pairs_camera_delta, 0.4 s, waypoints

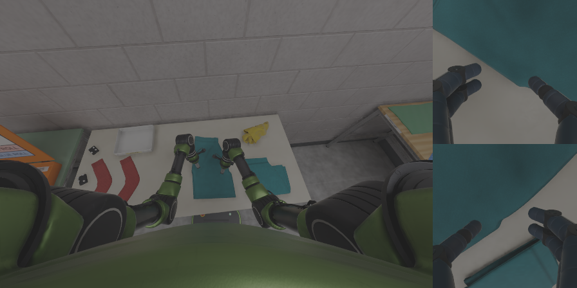R 53 137 952, -2 30 95, 32 -90 29, 59, tips 0 -39 146, 12 38 147, -12 38 147. L -139 108 968, 0 28 96, 43 86 -25, 60, tips 0 39 146, 12 -38 146, -12 -38 147. Base. Head 0 62. Camera 1824, 0 -47 -88

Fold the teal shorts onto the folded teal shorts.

R: position x=-1 y=+3 z=+33 rotation rx=-2.7 ry=-3.6 rz=-12.2 grip=+1 thumb thumb_x=+0 thumb_y=+0 thumb_z=+0 index index_x=+0 index_y=+0 index_z=+0 middle middle_x=+0 middle_y=+0 middle_z=+0 | L: position x=+1 y=+36 z=+16 rotation rx=-3.9 ry=+4.3 rz=+14.4 grip=+1 thumb thumb_x=+0 thumb_y=+0 thumb_z=+0 index index_x=+0 index_y=+0 index_z=+0 middle middle_x=+0 middle_y=+0 middle_z=+0 | base forward=+0 left=+0 turn_left=+0.0
